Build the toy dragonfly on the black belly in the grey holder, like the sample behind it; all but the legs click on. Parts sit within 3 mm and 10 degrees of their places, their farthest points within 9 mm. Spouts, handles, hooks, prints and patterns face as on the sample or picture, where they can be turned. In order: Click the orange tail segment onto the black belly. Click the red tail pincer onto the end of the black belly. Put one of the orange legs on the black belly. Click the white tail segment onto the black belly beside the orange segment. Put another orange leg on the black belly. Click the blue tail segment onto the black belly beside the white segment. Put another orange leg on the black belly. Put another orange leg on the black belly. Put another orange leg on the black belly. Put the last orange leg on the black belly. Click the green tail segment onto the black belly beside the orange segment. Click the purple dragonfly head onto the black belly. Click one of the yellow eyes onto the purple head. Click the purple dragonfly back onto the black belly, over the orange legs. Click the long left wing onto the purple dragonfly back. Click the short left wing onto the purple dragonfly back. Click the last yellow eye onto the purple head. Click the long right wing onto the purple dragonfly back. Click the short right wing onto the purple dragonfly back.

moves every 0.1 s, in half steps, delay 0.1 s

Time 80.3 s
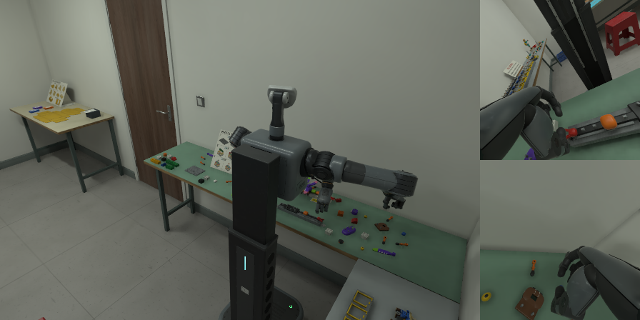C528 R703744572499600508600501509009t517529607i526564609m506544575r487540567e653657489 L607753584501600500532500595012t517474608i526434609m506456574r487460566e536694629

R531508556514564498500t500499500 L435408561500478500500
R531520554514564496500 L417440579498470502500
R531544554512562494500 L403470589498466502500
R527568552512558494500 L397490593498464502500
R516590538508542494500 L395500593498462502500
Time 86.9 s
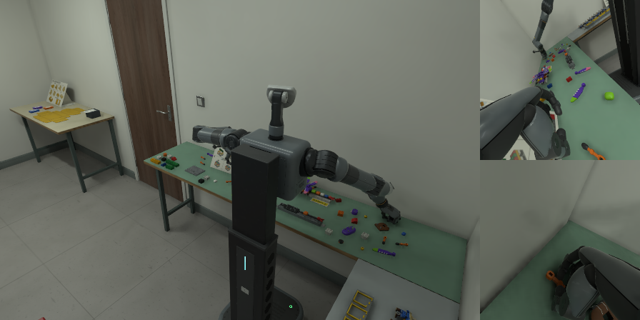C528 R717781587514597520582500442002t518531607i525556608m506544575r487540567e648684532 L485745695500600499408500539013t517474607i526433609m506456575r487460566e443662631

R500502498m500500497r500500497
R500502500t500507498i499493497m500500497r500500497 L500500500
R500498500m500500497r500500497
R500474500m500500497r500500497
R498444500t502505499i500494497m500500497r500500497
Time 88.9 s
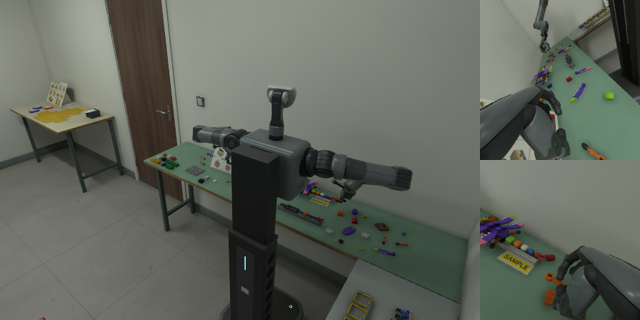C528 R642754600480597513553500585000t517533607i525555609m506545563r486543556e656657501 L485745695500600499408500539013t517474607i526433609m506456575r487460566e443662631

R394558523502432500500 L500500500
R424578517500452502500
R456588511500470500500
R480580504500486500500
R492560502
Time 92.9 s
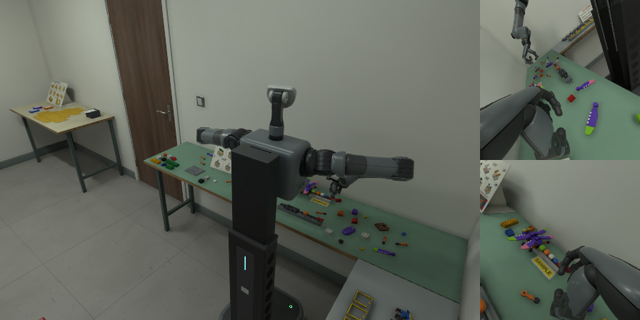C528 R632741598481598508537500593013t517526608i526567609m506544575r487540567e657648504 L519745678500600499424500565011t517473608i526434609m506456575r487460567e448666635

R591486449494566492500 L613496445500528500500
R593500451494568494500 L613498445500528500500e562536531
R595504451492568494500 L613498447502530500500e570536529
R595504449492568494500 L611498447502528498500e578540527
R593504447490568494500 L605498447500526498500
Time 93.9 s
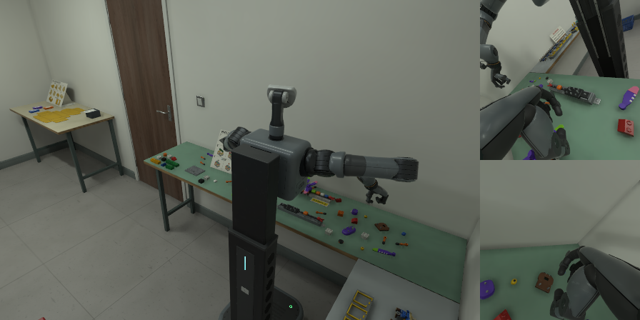C528 R685739569500600505599501490013t517526608i526567609m506544575r487540567e655643494 L573745652500600500462500592012t517473608i526434609m506456575r487460567e486685647

R568514463492550500500
R548524475494536500500
R530530486496522500500
R514522492498510500500
L500500500
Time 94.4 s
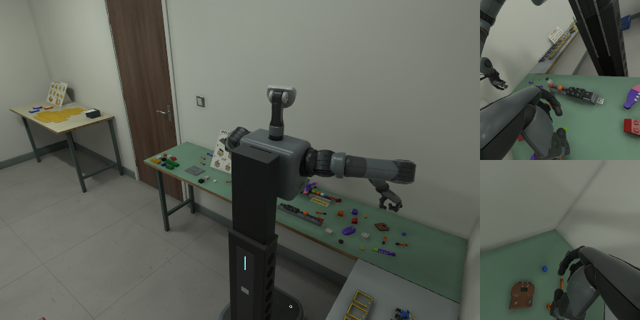C528 R696744563500600500592500461013t517526608i526567609m506544575r487540567e656648499 L574745651500600500462500593012t517473608i526434609m506456575r487460567e487685647

R498502500
hold
R498500500 B500500498
B500500489
B500500472
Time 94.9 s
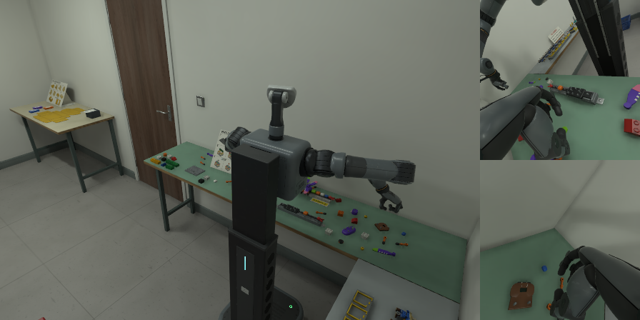C528 R696744563500600500592500461013t517526608i526567609m506544575r487540567e656649499 L574745651501600500462500593012t517473608i526434609m506456575r487460567e487685647

R502500496 L502500498 B500500452
B500500440
L504498496500502502500 B500500438
B500500445
B500500459
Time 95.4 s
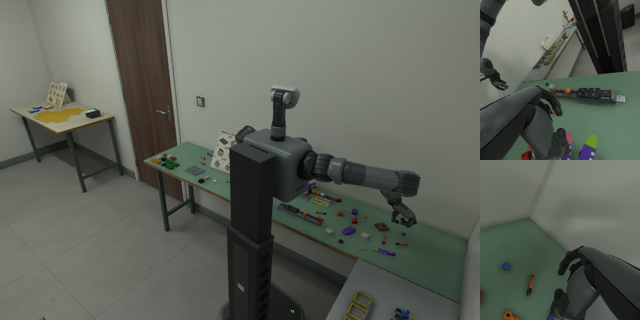C528 R699745531500600500583500445013t517526608i526567609m506544575r487540567e649649478 L595745640500600500481500598012t517473608i526434609m506456575r487460567e506685653

B500500478
hold
R498498506 L496500504
hold
L500500500
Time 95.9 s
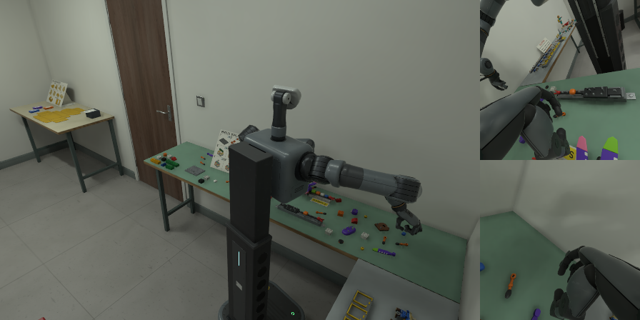C528 R698744522500600500580500440013t517526608i526567609m506544575r487540567e644649469 L601745637500600500486500599012t517473608i526434609m506456575r487460567e516685654

hold
hold
hold
hold
L514498480500502500500
L527498458500506500500
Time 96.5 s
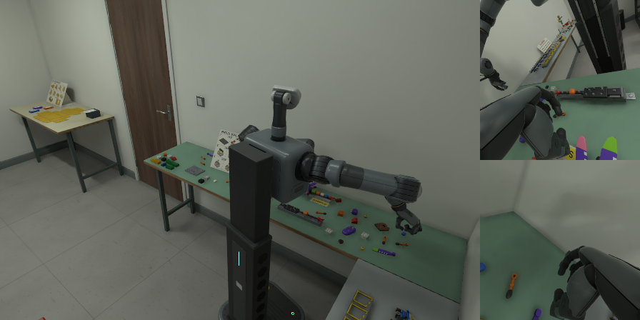C528 R698744522500600500580500440013t517526608i526567609m506544575r487540567e644649469 L601745637500600500486500599012t517473608i526434609m506456575r487460567e517685654

L543498433500510500500
L555500419502512500500
L563510405502514500500
L565526403500512500500
L555558417500510498500
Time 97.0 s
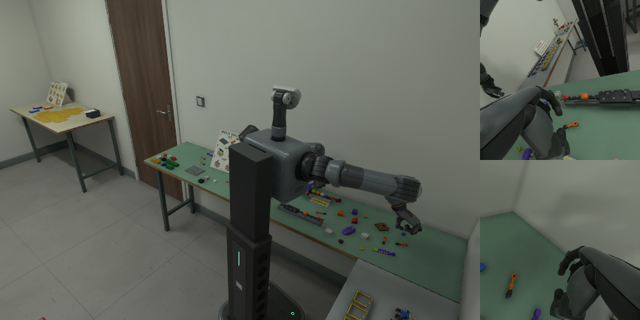C528 R698744522500600500580500440013t517526608i526567609m506544575r487540567e644649469 L613745619499600500495500600012t517473608i526434609m506456575r487460567e530689649

L541586437500508498500
R500500502 L526596462500506498500
L514592482
L504576494
L500556498
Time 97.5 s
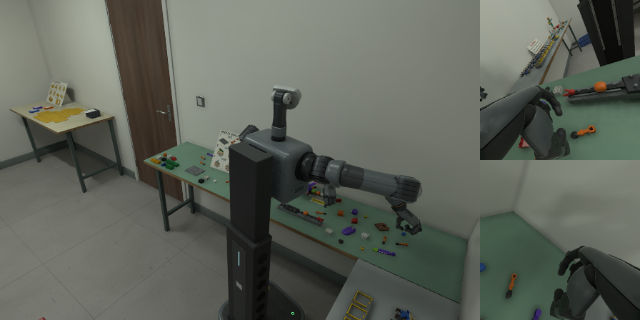C528 R699745522500600500580500440013t517526608i526567609m506544575r487540567e644649469 L623767604499600500502500600012t517473608i526434609m506456575r487460567e544696636

R498498500 L500534500
L500516500
hold
L500502500
R500500498 L500500500
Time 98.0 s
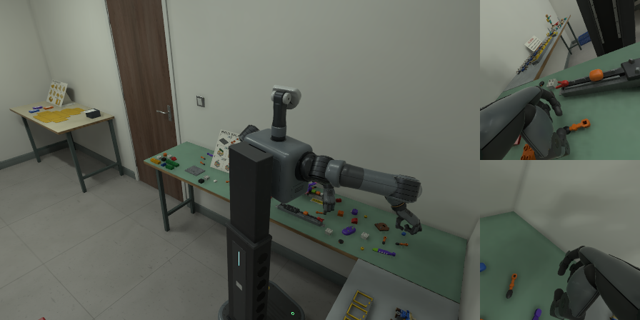C528 R698744522500600500580500440013t517526608i526567609m506544575r487540567e644649469 L623775604500600500502500600012t517473608i526434609m506456575r487460567e546698633

hold
hold
hold
L496506504500494500500
L494514508498488500500
L492516508498486500500
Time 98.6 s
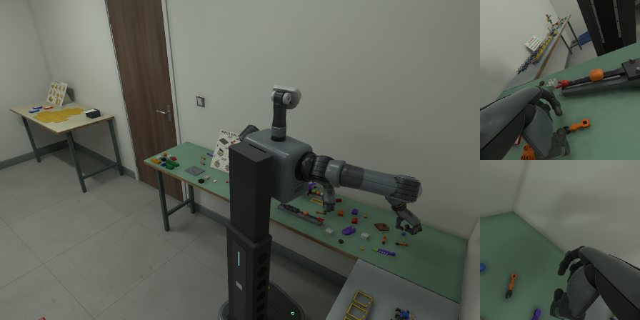C528 R698744522500600500580500440013t517526608i526567609m506544575r487540567e644649469 L623776604500600500500500600012t517473608i526434609m506456575r487460567e545698633

L494516506500490500500
L496516502500494500500
L500518500
L502514500
L500512500
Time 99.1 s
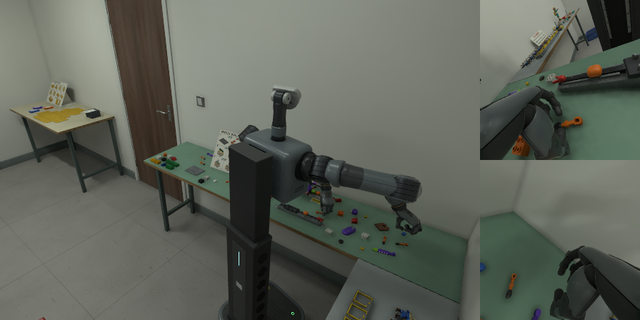C528 R698744522500600500580500440013t517526608i526567609m506544575r487540567e644649469 L622780605500600499492501600012t517473608i526434609m506456575r487460567e543700632

L500510500
L498510500
R500500502
R500500502
hold
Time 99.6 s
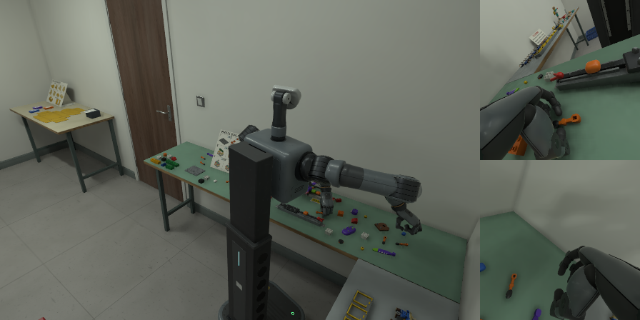C528 R698744522500600500580500440013t517526608i526567609m506544575r487540567e644649469 L622782605500600500492500600012t517473608i526434609m506456575r487460567e544700631

hold
Lt500495500i499505500
hold
Li499505500
Li499505500
Li500505500
Lt500499500i500505500
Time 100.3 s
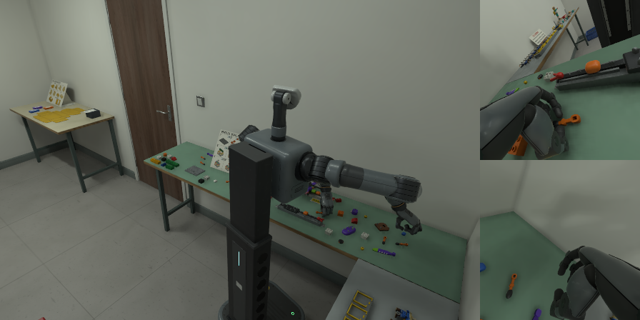C528 R698744522500600500580500440013t517526608i526567609m506544575r487540567e644649470 L622783605500600500492500600004t517469607i525440609m506456575r487460567e544700631

Lt500498500i500505500
Lt500497500i500505500
Lt500496500i500505500
Lt500496500i500502500
Lt500498499i500502498r500500499
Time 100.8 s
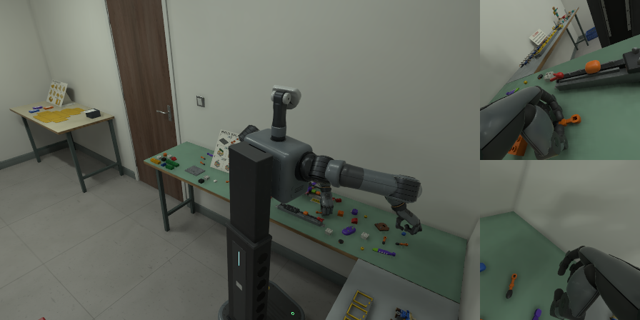C528 R698744522500600500580500440013t517526608i526567609m506544575r487540567e644649470 L622782605500600500492500600000t517467607i524447609m506456575r487460567e544700631

Lt501496498i500504497m500500497r500500497
Lt501494496i499507495
Lt501494497m500500497r500500497
Lt501493497i499507496m500500497r500500497
Lm500500497r500500497
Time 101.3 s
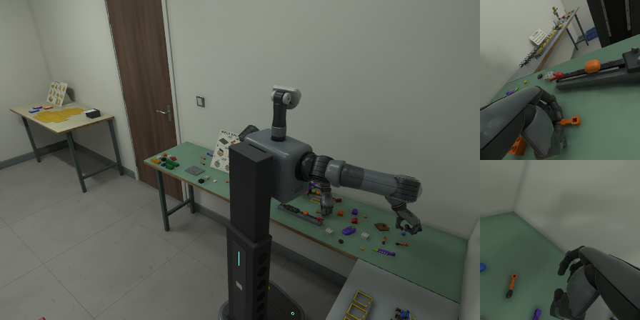C528 R698744522500600500580500440013t517526608i526567609m506544575r487540567e644649470 L622783605500600500492500600000t517465606i524448608m506456572r487460564e544700631

Lm500500497r500500497
Lm500500497r500500497
hold
L500486500m500500497r500499497e498492512
L500462502
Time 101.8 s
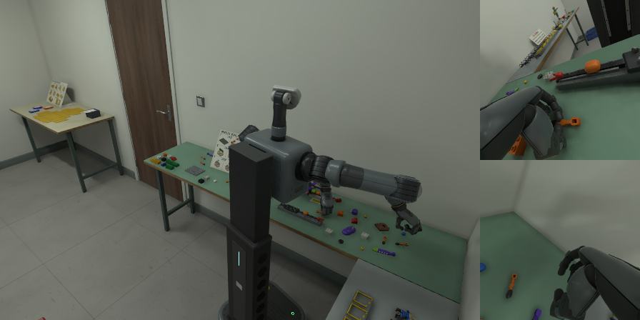C528 R698744522500600500580500440013t517526608i526567609m506544575r487540567e644649470 L622783605500600500492500600000t516465606i524448608m506456567r487460560e544700631

L498434502500498500500m500500497
L496412502500494500500m500499498r500499499
L494398506500482500500
L492390512500466500500
L490408518500448502500
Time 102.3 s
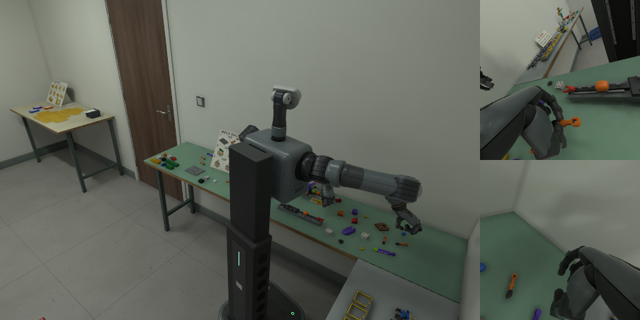C528 R699744522500600500580500440013t517526608i526567609m506544575r487540567e644649469 L622764606500600500486500599000t516465606i524448608m506455564r487458557e538696640

L488444522500436502500
L488478520498434500500
L492494518498440500500
L494500514498450500500
R500500498 L496502512500462500500
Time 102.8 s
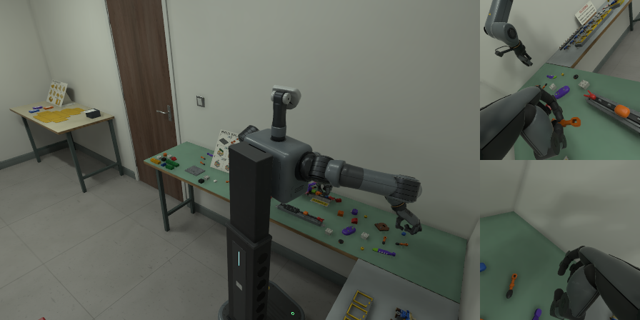C528 R698744522500600500580500440013t517526608i526567609m506544575r487540567e644649470 L619750611500600500438500579000t516465606i524448608m506455564r487458557e520697645

L496502508500476500500
L498500502500490500500
hold
L500500500
hold
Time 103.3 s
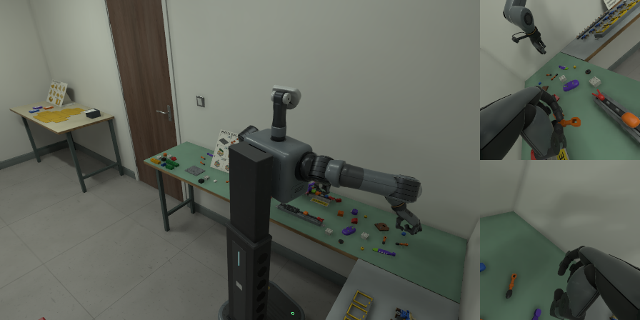C528 R698744522500600500580500440013t517526608i526567609m506544575r487540567e644649469 L618750613500600499424500565000t516465606i524448608m506455564r487458557e515698644

Lt503493498r500499499
hold
L498500502
R500500502
hold
hold
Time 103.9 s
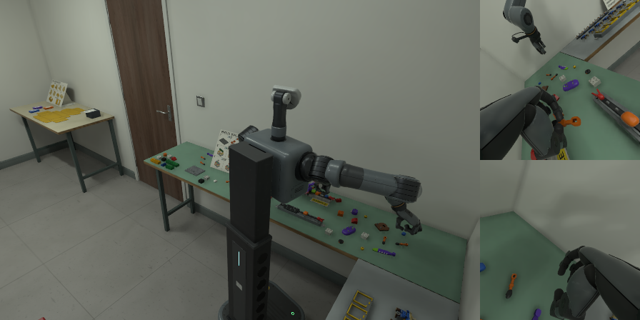C528 R698744522500600500580500440013t517526608i526567609m506544575r487540567e644649469 L618750613500600499424500565000t517465607i524448608m506455564r486457556e515698644

hold
R500500498 B500500505
B500500519
B500500538
R498498506 L498502504500498500500 B500500555
B500500562
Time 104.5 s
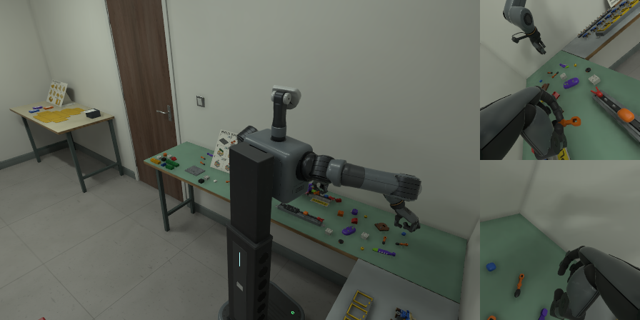C528 R699745530500600501583500444013t517526608i526567609m506544575r487540567e647649475 L614750617500600500421500562000t517465607i524448608m506455564r486457556e510698644

B500500560
B500500549
B500500533
B500500513
R502502494 L504498496
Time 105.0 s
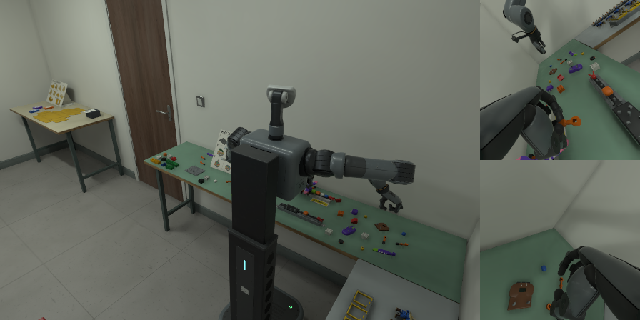C528 R696744564500600500592500461013t517526608i526567609m506544575r487540567e656649500 L596751633500600499410500544000t517465607i524448608m506455564r486457556e489698638

hold
R500500498
hold
hold
hold
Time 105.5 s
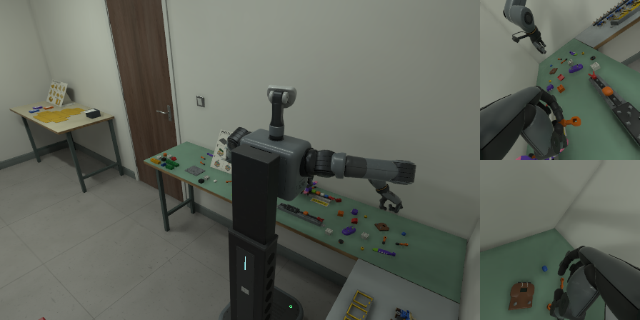C528 R696744563500600500592500461013t517526608i526567609m506544575r487540567e656649499 L596750632500600499410500544000t517465607i524448608m506455564r486457556e489698638

hold
hold
L484500482500490500500
L464500464500478500500
L445508449500470500500
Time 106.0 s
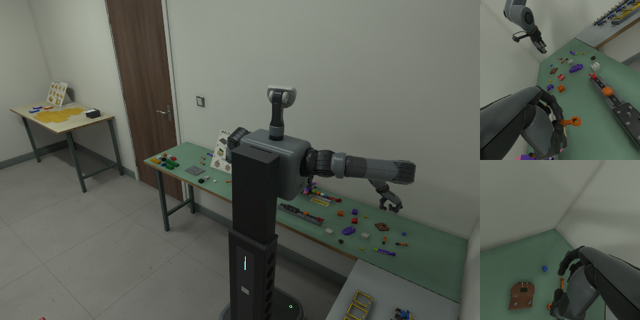C528 R697745563500600500592500461013t517526608i526567609m506544575r487540567e656649499 L595751631500600499409500542000t517465607i524448608m506455564r486457556e487699637

L439520443502466498500
L453544453502472498500
L474564468500482500500
L490566486500490500500
R502502500 L498556496500496500500
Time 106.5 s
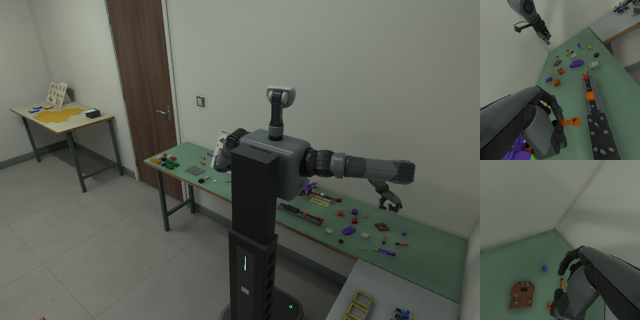C528 R696744563500600500592500461013t517526608i526567609m506544575r487540567e656649499 L583759618500600500402500519000t517465607i524448608m506455564r486457556e472706624

L500534500
L500516500
L500506500
hold
L500500500
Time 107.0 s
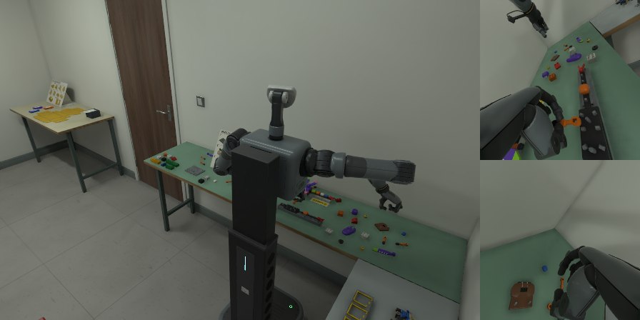C528 R696744563500600500592500461013t517526608i526567609m506544575r487540567e656649499 L582768618500600500402500517000t517465607i524448608m506455564r486457556e472708621

hold
R500500502 L498500500
hold
L494504500500502500500
L488512502
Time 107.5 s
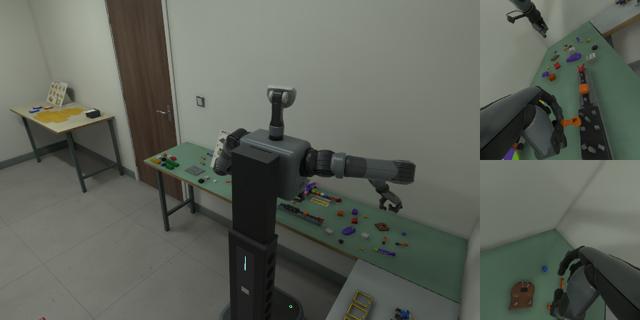C528 R696744563500600500592500461013t517526608i526567609m506544575r487540567e656649499 L582768618500600500402500518000t517465607i524448608m506455564r486457556e472708621

L488516502500504500500
L494512500
L500508500
L504508500
L506508500
